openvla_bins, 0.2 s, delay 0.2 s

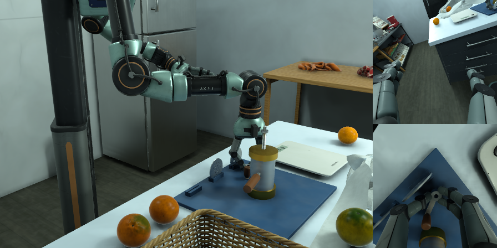R 175 116 1140, 1 94 33, 98 -7 19, 10, tips 0 -14 145, 12 14 146, -12 12 146. L 61 -171 1708, 76 57 -31, -64 57 -52, 126, tips 0 75 145, 12 -74 147, -12 -74 147. Base. Camera 510, -1 -95 -33

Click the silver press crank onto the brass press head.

122 107 118 128 125 127 0 128 128 128 128 128 128 128 128 128 128 128 128 128 128 128 255 128 128 128 128 128 128 128 128 128 128 128 128
